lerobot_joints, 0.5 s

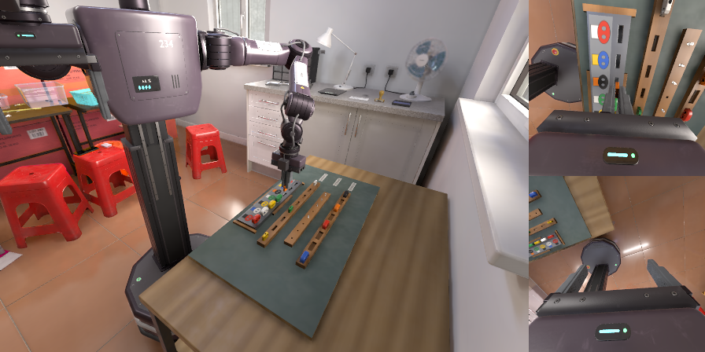R joints -10 138 37 123 -74 49 151, 372 -239 421, 0 0 -100, 0 -100 0, 110. L joints 88 73 -116 118 -65 -13 57, 351 314 74, 0 0 -100, 97 26 0, 6. Torso joints 732. Base. Camera 841 -242 536, -64 58 -50, 66 75 3
{"right_j1.pos": -9.6, "right_j2.pos": 137.9, "right_j3.pos": 36.9, "right_j4.pos": 123.4, "right_j5.pos": -73.7, "right_j6.pos": 49.0, "right_j7.pos": 151.4, "right_grip.pos": 100, "left_j1.pos": 87.9, "left_j2.pos": 72.8, "left_j3.pos": -116.5, "left_j4.pos": 117.9, "left_j5.pos": -64.6, "left_j6.pos": -13.4, "left_j7.pos": 57.2, "left_grip.pos": 6, "t1.pos": 732.0, "forward.pos": 0.0, "left.pos": 0.0, "turn_left.pos": 0.0}

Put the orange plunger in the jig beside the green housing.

{"right_j1.pos": -9.6, "right_j2.pos": 137.8, "right_j3.pos": 36.9, "right_j4.pos": 123.5, "right_j5.pos": -73.7, "right_j6.pos": 49.0, "right_j7.pos": 151.4, "right_grip.pos": 100, "left_j1.pos": 85.5, "left_j2.pos": 71.9, "left_j3.pos": -117.3, "left_j4.pos": 116.3, "left_j5.pos": -61.6, "left_j6.pos": -14.7, "left_j7.pos": 56.1, "left_grip.pos": 5, "t1.pos": 732.1, "forward.pos": -0.2, "left.pos": 0.0, "turn_left.pos": 0.0}
